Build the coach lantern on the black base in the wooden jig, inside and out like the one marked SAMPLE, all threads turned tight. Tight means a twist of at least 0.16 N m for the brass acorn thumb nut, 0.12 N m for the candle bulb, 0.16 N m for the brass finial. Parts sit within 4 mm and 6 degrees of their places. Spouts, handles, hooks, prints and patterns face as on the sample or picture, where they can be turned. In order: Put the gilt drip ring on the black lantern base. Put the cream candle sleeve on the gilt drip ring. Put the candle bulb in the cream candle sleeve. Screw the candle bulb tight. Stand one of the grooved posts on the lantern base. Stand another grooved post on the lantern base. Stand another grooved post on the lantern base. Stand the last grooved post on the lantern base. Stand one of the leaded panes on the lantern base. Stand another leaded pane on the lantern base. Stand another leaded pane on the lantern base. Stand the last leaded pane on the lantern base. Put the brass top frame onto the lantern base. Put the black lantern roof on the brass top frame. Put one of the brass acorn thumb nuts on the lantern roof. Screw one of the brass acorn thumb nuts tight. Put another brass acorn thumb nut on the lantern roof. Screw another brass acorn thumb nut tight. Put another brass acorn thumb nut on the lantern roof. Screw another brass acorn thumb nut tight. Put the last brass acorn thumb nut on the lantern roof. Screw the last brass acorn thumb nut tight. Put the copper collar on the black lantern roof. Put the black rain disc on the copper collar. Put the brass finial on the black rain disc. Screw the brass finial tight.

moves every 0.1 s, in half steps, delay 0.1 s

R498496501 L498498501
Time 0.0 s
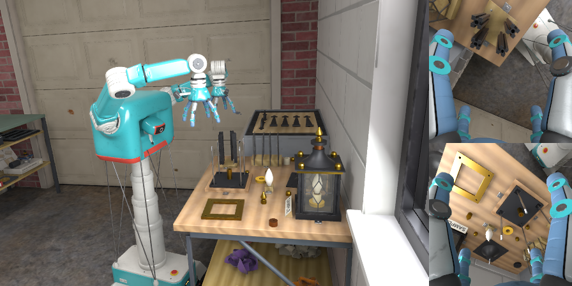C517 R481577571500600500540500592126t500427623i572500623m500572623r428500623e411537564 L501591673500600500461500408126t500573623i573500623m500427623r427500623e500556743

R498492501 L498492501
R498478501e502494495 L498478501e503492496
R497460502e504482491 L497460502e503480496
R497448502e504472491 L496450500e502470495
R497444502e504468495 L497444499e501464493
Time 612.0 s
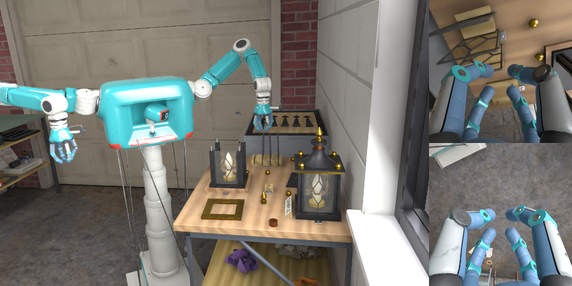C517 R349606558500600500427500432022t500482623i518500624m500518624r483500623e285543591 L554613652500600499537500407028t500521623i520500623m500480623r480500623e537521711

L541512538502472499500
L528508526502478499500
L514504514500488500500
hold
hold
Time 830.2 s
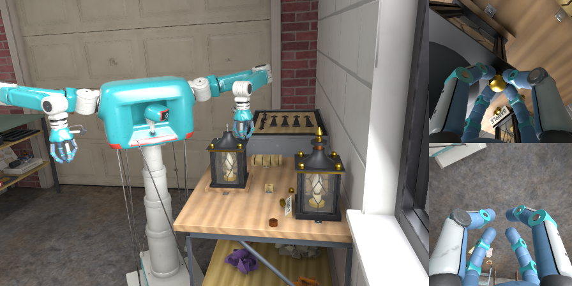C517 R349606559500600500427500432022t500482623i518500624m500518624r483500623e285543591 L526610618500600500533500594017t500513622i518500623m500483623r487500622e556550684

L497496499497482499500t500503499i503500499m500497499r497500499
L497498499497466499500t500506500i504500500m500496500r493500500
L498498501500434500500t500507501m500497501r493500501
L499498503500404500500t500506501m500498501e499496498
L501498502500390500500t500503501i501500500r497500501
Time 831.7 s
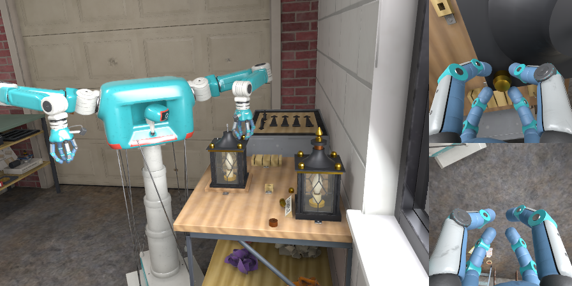C517 R349606558500600500427500432022t500482623i518500624m500518624r483500623e285543591 L526610618500600500410500457033t500523623i523500623m500477623r477500623e556549683

L500498500500386500500
L500498500499386498500
L499498503499386498500e500494500
L499498503497388499500
L500496500497388499500
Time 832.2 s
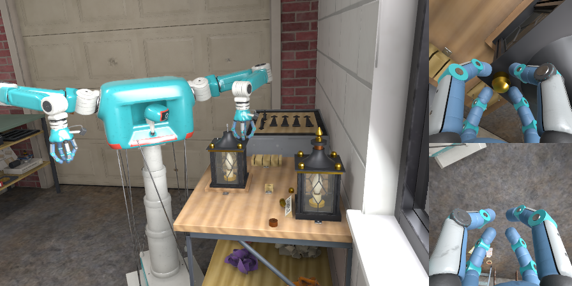C517 R349606558500600500427500432022t500482623i518500624m500518624r483500623e285543591 L526610618500600500492500400033t500523623i523500623m500477623r477500623e556549683

L500498500500386500500
L498498501500386500500
L499498503500386500500
L499496503498388501500e496490501
L501496502497386499500
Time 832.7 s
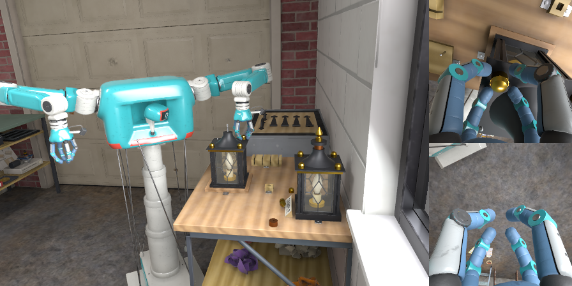C517 R349606558500600500427500432022t500482623i518500624m500518624r483500623e285543591 L525610618500600500582500443033t500523623i523500623m500477623r477500623e556549683

L500496500499388498500
L500498500500388500500
L500500500500388500500
L501498502500398500500
L499498503500416500500
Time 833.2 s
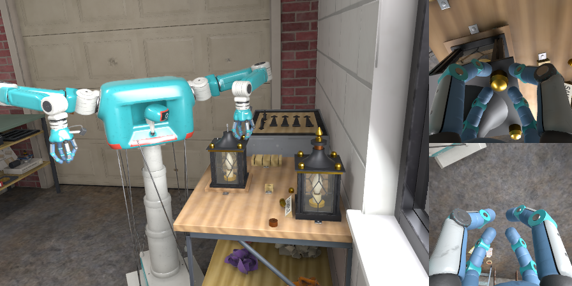C517 R349606558500600500427500432022t500482623i518500624m500518624r483500623e285543591 L526610617500600500591500542033t500523623i523500623m500477623r477500623e556547683

L499498503498450501500
L498498501500482500500
L500496500
hold
Lt500496500i497500500m500504500r504500500
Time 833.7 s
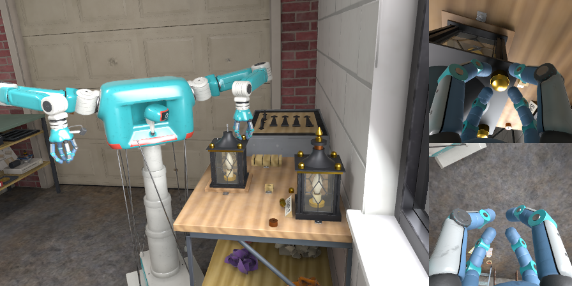C517 R349606558500600500427500432022t500482623i518500624m500518624r483500623e285543591 L526610618500600500567500574033t500523623i523500623m500477623r477500623e556548683

L499498503498502501500t500495500i496500500r505500500
L499498503498504501500t500495500i496500500m500504500
L501498502500504500500t500495500i496500500m500505500r505500500
L500498500500504500500t500495500i496500500m500505500r505500500
L500498500500504500500t500495500i496500500m500505500r505500500
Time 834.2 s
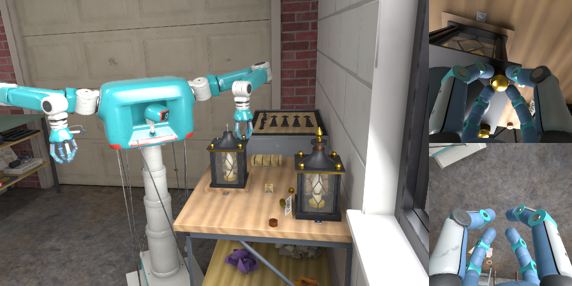C517 R349606558500600500427500432022t500482623i518500624m500518624r483500623e285543591 L526610618500600500568500573023t500517623i519500623m500481623r482500623e556547683

L498498501500504500500t500499500i495500500m500505500r505500500
L498498501500504500500t500498499i499500500m500501500r502500500
L500498500500512500500t500487493i484500492m500517491r516500491
L500498500500548500500t500477485i471500480m500530479r530500478
L500498500500588500500t500471478i463500468m500538467r537500466
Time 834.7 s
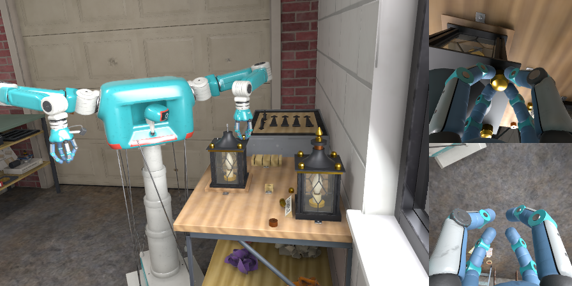C517 R349606558500600500427500432022t500482623i518500624m500518624r483500623e285543591 L526610618500600500572500569017t500515624i517500623m500484624r486500624e556548683

L498496501500608500500t500472479i464500469m500537468r536500468
L499494503500614500500t500473480i464500470m500536469r535500469e498492501
L501494502500614500500i465500471
L501494502500614500500
L501494502500612500500
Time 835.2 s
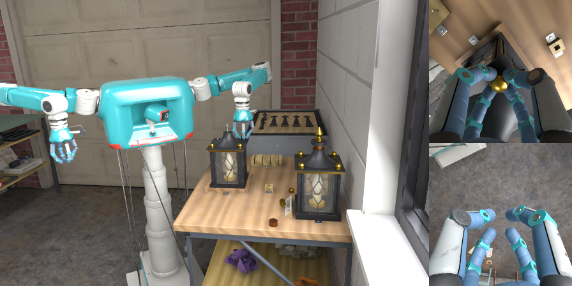C517 R349606558500600500427500432022t500482623i518500624m500518624r483500623e285544591 L525610617500600500598500482014t500513622i515500622m500485622r487500622e556547683

L501494502500612500500
L501494504500614500500
L503494503500614500500
L503494503500612500500
L503494501499612498500
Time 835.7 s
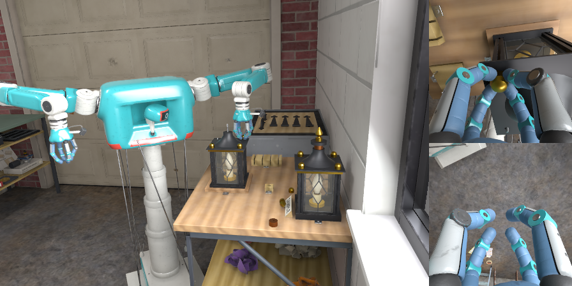C517 R349606558500600500427500432022t500482623i518500624m500518624r483500623e285543591 L525610617499600500534500406014t500513622i515500622m500485622r487500622e556549683

L504494501499614498500
L504494501502614499500e500494500
L504494501502612499500
L504494501500612500500
L504494501500614500500
